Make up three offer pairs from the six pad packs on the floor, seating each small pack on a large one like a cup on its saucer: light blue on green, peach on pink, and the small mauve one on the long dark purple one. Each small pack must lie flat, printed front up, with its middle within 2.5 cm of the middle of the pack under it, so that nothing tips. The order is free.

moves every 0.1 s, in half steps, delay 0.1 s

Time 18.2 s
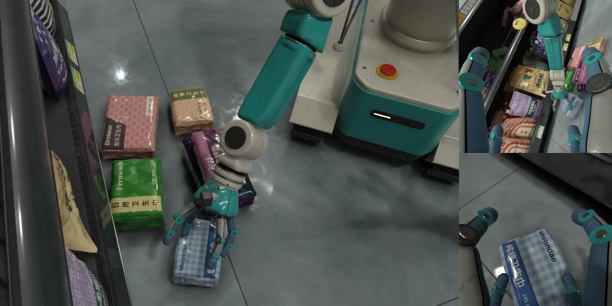C553 R500685333463565434461553575110t500438623i561500624m500561624r439500623e545597411 L606605351406507533534529589126t500573623i573500623m500427623r427500623e716563348

R521494512500516500500m500502499e518510525
R511486504e523506516
R503480502e525504513
R495474501499500502500e515504518
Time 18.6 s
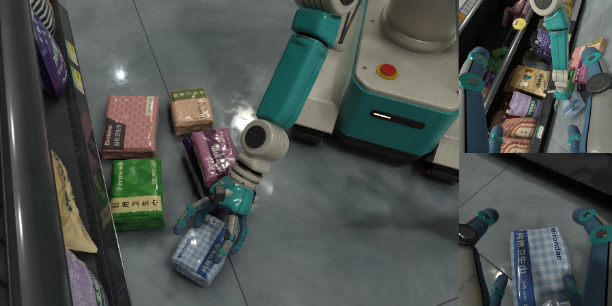C553 R504685336456565439469553579111t500438623i562500623m500563623r438500623e549599417 L606605351406507533534529589126t500573623i573500623m500427623r427500623e716563348

R497474501m500499500e504508525
R498476499497492501500e484514539
R502480497496480500500e456520551
R504484498496470500500e435518554
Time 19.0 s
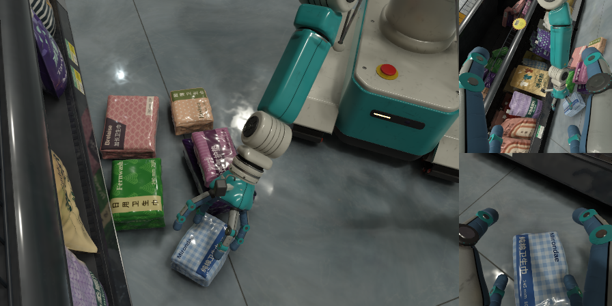C553 R504680336457565437467554578111t500438623i562500623m500563623r438500623e550601422 L606605351406507533534529589126t500573623i573500623m500427623r427500623e716563348

R505488499498468499500e423512547
R505488499497466501500e414504539
R505488499496466500500e401492529
R507490500496468500500e395480516
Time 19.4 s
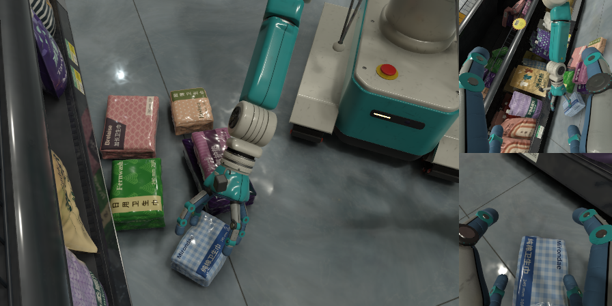C553 R505677335472563428450554567111t500438623i562500623m500562623r438500623e534604433 L606605351406507533534529589126t500573623i573500623m500427623r427500623e716563348

R504492500498468499500e400474503
R501494503498470499500e421472495
R499492502498476499500
R499494502498484499500
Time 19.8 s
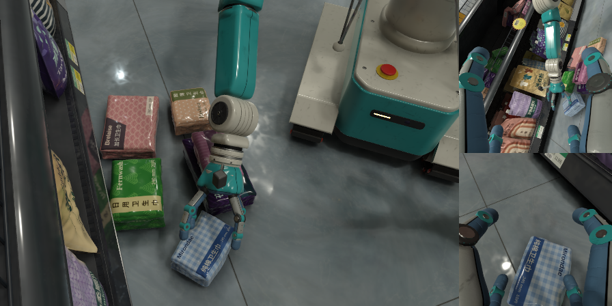C553 R506676335489562422436556553111t500438623i562500623m500562623r438500623e514599435 L606605351406507533534529589126t500573623i573500623m500427623r427500623e716563348

hold
hold
hold
hold
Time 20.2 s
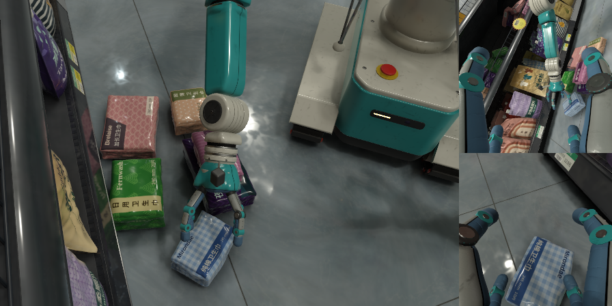C553 R506676335495561421433556548111t500438623i562500623m500562623r438500623e510597434 L606605351406507533534529589126t500573623i573500623m500427623r427500623e716563348

hold
hold
R494500499499508502500t500492500i508500499m500508500r492500500
R490502497497516501500t500485498i517500496m500516497r484500497
R489504496496526502500t500486497i517500495m500516496r483500496
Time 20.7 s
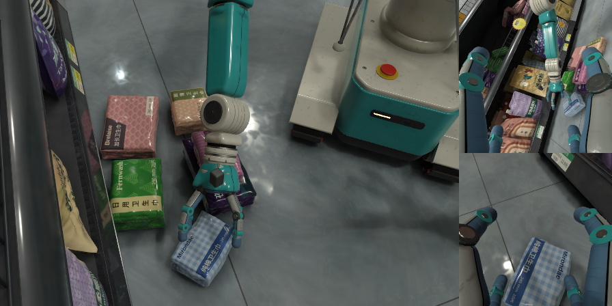C553 R505676335492561421434556550120t500434623i566500623m500567623r434500623e512598434 L606605351406507533534529589126t500573623i573500623m500427623r427500623e716563348

R486504496496532502500t500489496
R487510502496532502500t500494497m500505498
R489508503496530502500
R491510504496526502500
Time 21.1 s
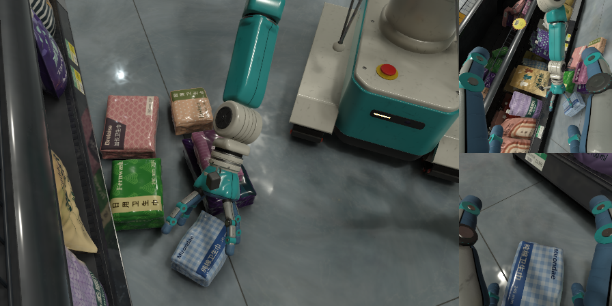C553 R502678334474558423446557562127t500420619i580500619m500580619r420500619e527603432 L606605351406507533534529589126t500573623i573500623m500427623r427500623e716563348

R493516503497516501500
R497522505500510500500
R495520504500508500500
R501526505
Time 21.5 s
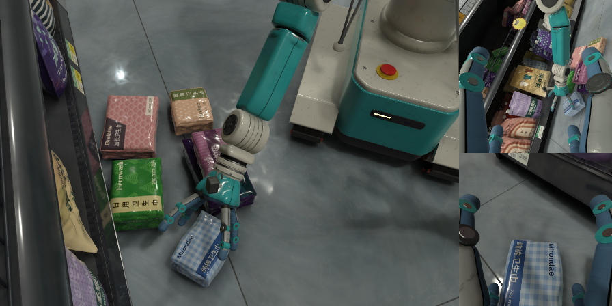C553 R500682335465557426453558567127t500419619i580500619m500580619r420500619e541602423 L606605351406507533534529589126t500573623i573500623m500427623r427500623e716563348

R501526503
R501512498
hold
hold
